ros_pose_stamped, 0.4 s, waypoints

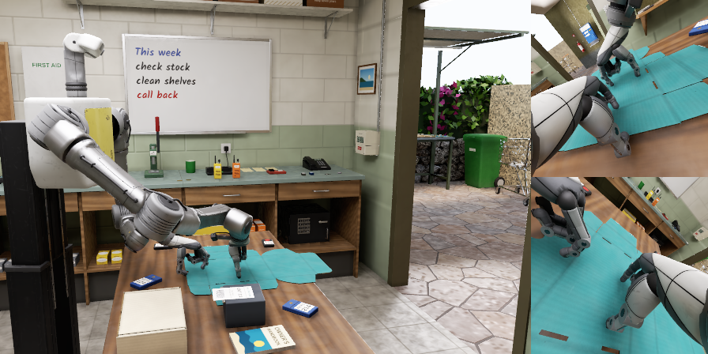R 554 65 17, 5 1 -100, -13 99 1, 54, tips 11 2 133, 15 97 135, 7 47 78, -11 44 70. L 410 37 20, 23 -5 -97, -87 -46 -18, 33, tips 13 -14 125, 17 -79 123, 7 -47 81, -11 -43 72. Base. Camera 690 -1428 619, -2 98 -17, 100 2 0
right_pose: {position: {x: 0.5541, y: 0.0645, z: 0.0171}, orientation: {x: -0.063, y: 0.998, z: 0.006, w: 0.026}}
right_gripper: {position: 0.0537}
right_thumb: {thumb_x: 0.0107, thumb_y: 0.0023, thumb_z: 0.1333}
right_index: {index_x: 0.0151, index_y: 0.0972, index_z: 0.1347}
right_middle: {middle_x: 0.0066, middle_y: 0.0473, middle_z: 0.0785}
right_ring: {ring_x: -0.0112, ring_y: 0.0435, ring_z: 0.0697}
left_pose: {position: {x: 0.4100, y: 0.0368, z: 0.0196}, orientation: {x: -0.846, y: 0.520, z: -0.109, w: 0.040}}
left_gripper: {position: 0.0330}
left_thumb: {thumb_x: 0.0134, thumb_y: -0.0138, thumb_z: 0.1246}
left_index: {index_x: 0.0169, index_y: -0.0787, index_z: 0.1235}
left_middle: {middle_x: 0.0065, middle_y: -0.0472, middle_z: 0.0806}
left_ring: {ring_x: -0.0106, ring_y: -0.0433, ring_z: 0.0715}
base: {forward: 0.0000, left: 0.0000, turn_left: 0.000}

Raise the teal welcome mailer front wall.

right_pose: {position: {x: 0.5522, y: 0.0614, z: -0.0023}, orientation: {x: -0.064, y: 0.998, z: 0.005, w: 0.016}}
right_gripper: {position: 0.0509}
right_thumb: {thumb_x: 0.0106, thumb_y: 0.0063, thumb_z: 0.1339}
right_index: {index_x: 0.0159, index_y: 0.0961, index_z: 0.1358}
right_middle: {middle_x: 0.0066, middle_y: 0.0473, middle_z: 0.0786}
right_ring: {ring_x: -0.0112, ring_y: 0.0435, ring_z: 0.0682}
left_pose: {position: {x: 0.4259, y: 0.0403, z: 0.0483}, orientation: {x: -0.849, y: 0.514, z: -0.114, w: 0.045}}
left_gripper: {position: 0.0162}
left_thumb: {thumb_x: 0.0185, thumb_y: -0.0410, thumb_z: 0.1174}
left_index: {index_x: 0.0169, index_y: -0.0789, index_z: 0.1235}
left_middle: {middle_x: 0.0070, middle_y: -0.0472, middle_z: 0.0806}
left_ring: {ring_x: -0.0106, ring_y: -0.0433, ring_z: 0.0713}
base: {forward: 0.0007, left: 0.0000, turn_left: 0.000}
